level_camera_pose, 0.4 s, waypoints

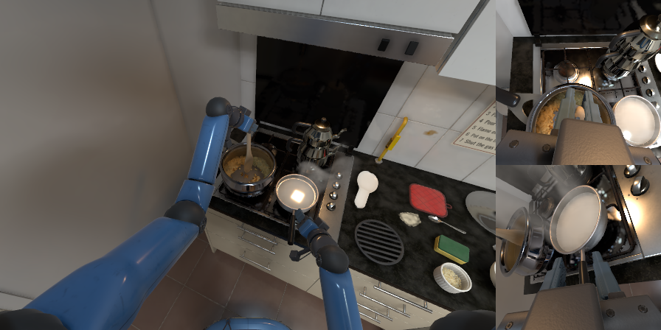R 197 710 355, -8 57 82, 76 56 -32, 42. L 16 546 650, 45 72 53, 77 0 -64, 14. Base. Head 0 50. Camera 911, 0 77 64, 100 0 0
R549678339492557582576556468042 L504636413545572553577500436014 B500500500 E500500

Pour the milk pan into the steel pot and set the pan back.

L495636415545572554577500436000 E501500
